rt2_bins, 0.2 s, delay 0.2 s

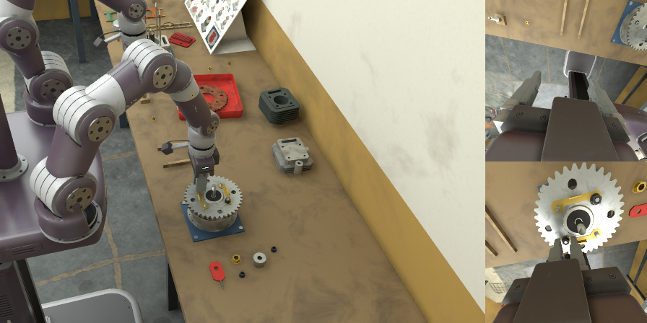R 400 -22 116, -1 0 -100, -5 -100 0, 18. L 285 221 311, 1 1 -100, -1 -100 -1, 94. Base. Camera 88 -1007 1199, 29 66 -69, 94 -32 9

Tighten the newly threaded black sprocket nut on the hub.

0 128 128 128 130 129 216 206 128 128 128 128 128 128 0 128 128 128
